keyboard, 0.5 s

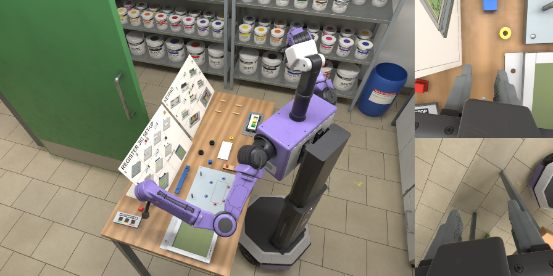R 472 1188 1545, 0 100 0, 40 0 -92, 62. L -256 1234 621, 14 96 24, 86 0 -51, 32. Base. Camera 1321, -3 78 63, 100 4 0

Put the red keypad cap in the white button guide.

L> a90 f7 w18 i1 e2 l1 z3
